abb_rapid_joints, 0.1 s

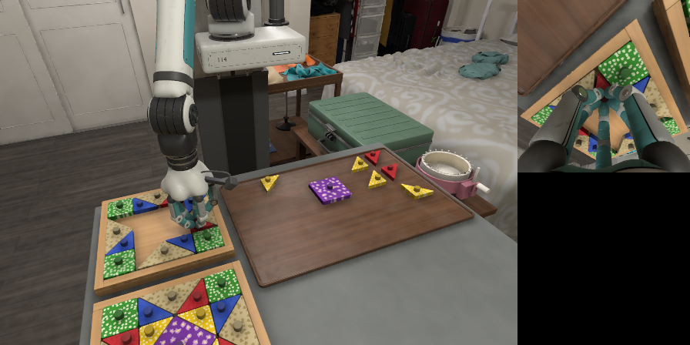R joints 21 50 95 1 34 65, 582 -200 50, 0 0 -100, 6 -100 0, 9, tips 0 -12 147, 13 -4 147, 8 11 147, -7 10 147, -11 -4 147. Torso joints 712. Base. Camera 1124 -172 537, -80 18 -58, 25 97 -4
MoveAbsJ [21.1,50.4,95.3,0.6,34.3,64.8], vmax, fine, tool0;
g_MoveTo 9.2;
Set_thumb [0.0,-12.1,146.6];
Set_index [13.0,-4.2,146.8];
Set_middle [8.0,11.2,146.7];
Set_ring [-6.9,9.7,146.9];
Set_little [-11.1,-3.7,146.8];
Set_torso [711.7];
Set_base [0.0,0.0,0.0];

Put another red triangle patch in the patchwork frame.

MoveAbsJ [20.7,50.6,95.3,-0.3,33.9,65.9], vmax, fine, tool0;
g_MoveTo 0.0;
Set_thumb [0.0,-12.1,146.2];
Set_index [12.5,-3.7,146.3];
Set_middle [7.5,10.7,146.2];
Set_ring [-6.4,9.3,146.4];
Set_little [-10.6,-3.2,146.3];
